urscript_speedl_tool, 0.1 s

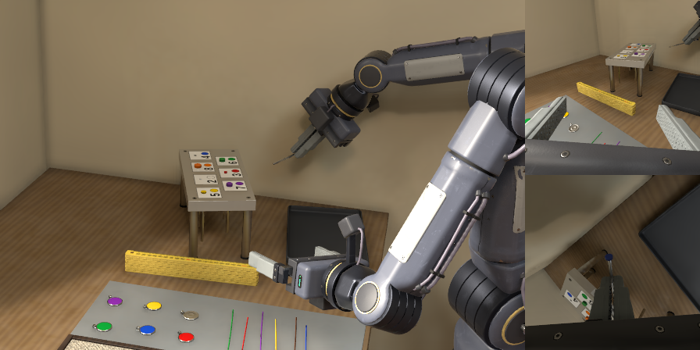R 107 612 1594, -56 80 21, 58 56 -59, 3. L 76 620 1163, -53 17 83, 85 15 51, 110. Camera 760, 2 39 92, 100 -6 0

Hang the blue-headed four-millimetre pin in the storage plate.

speedl(in_tool([-0.042, -0.088, -0.003, 0.31, 0.09, -1.16]), a=5) # right
rq_move(254) # right
speedl(in_tool([0.000, 0.000, 0.000, 0.00, 0.00, 0.00]), a=5) # left
rq_move(0) # left
